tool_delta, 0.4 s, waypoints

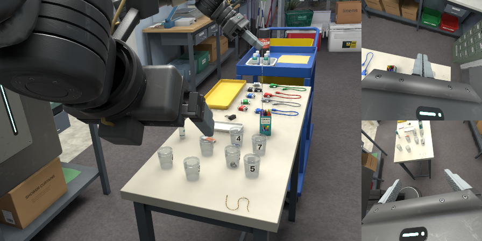R -40 181 386, 24 67 70, 96 -3 -29, 110. L 227 261 1088, 70 65 -29, -38 0 -93, 2. Camera 655, -3 42 91, 100 8 0

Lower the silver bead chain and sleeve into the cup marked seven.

R500500500 L500500500500500500499
